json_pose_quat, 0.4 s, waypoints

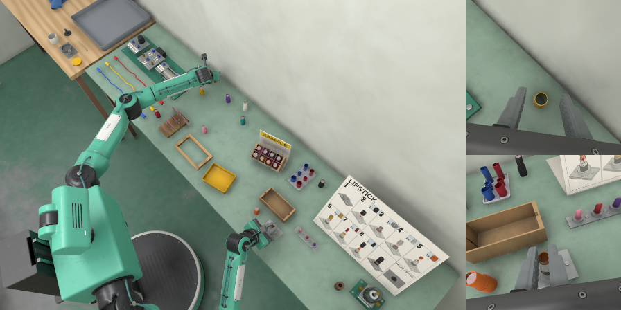R 670 -163 68, 80 12 -59, 14 -99 -1, 13. L 779 695 66, 40 52 -75, 81 -59 1, 46. Base. Camera 443 -468 1490, 14 43 -89, 90 -43 -7
{"right": {"position": [0.670, -0.163, 0.068], "rotation": [0.039, -0.889, -0.062, -0.451], "gripper": 0.013}, "left": {"position": [0.779, 0.695, 0.066], "rotation": [0.154, -0.835, -0.424, -0.315], "gripper": 0.046}, "base": [0.000, 0.000, 0.000]}

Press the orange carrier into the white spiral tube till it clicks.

{"right": {"position": [0.671, -0.164, 0.073], "rotation": [0.036, -0.896, -0.057, -0.440], "gripper": 0.000}, "left": {"rotation": [0.154, -0.837, -0.419, -0.317]}}
